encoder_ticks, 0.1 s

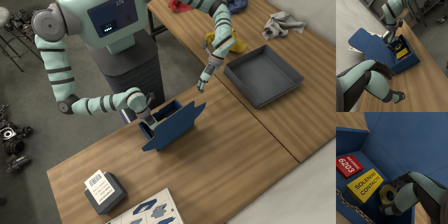R joints 35 28 -51 103 41 -94 87, 459 -77 885, -1 0 -100, 100 8 0, 52, tips 12 11 104, 17 78 107, 4 73 105. L joints 30 55 -27 110 102 -81 -4, 434 207 990, 1 0 -100, -40 92 -1, 44, tips 13 -11 105, 18 -68 105, 3 -68 105. Torso joints 339. Base. Camera 791 -159 1710, -41 19 -89, 53 84 -6
2446,2366,1470,3225,2509,975,3038,52,12,11,104,17,78,107,4,73,105,2392,2677,1745,3295,3212,1126,2007,44,13,-11,105,18,-68,105,3,-68,105,339,0,0,2048

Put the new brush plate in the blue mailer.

2437,2366,1457,3197,2478,1023,3024,37,11,19,103,17,78,107,4,65,104,2392,2677,1745,3294,3212,1126,2007,44,13,-12,105,18,-68,105,3,-67,105,339,0,0,2048
